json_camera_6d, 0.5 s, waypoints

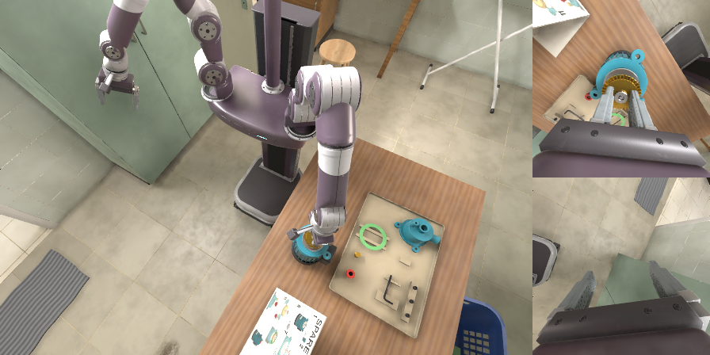R -539 -274 882, -38 52 76, -91 -8 -40, 94. L 159 189 772, 3 46 89, -12 -88 46, 29. Base. Camera 1004, -3 -45 -89
{"right": {"position": [-0.539, -0.274, 0.882], "rotation": [0.148, 0.848, -0.509, -0.913, -0.081, -0.400], "gripper": 0.094}, "left": {"position": [0.159, 0.189, 0.772], "rotation": [-0.992, 0.119, -0.028, -0.119, -0.881, 0.458], "gripper": 0.029}, "base": [0.000, 0.000, 0.000]}

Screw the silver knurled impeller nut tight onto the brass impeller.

{"right": {"position": [-0.539, -0.274, 0.882], "rotation": [0.148, 0.848, -0.509, -0.912, -0.081, -0.401], "gripper": 0.094}, "left": {"position": [0.158, 0.188, 0.772], "rotation": [-0.494, 0.779, -0.386, -0.869, -0.426, 0.252], "gripper": 0.029}, "base": [0.000, 0.000, 0.000]}
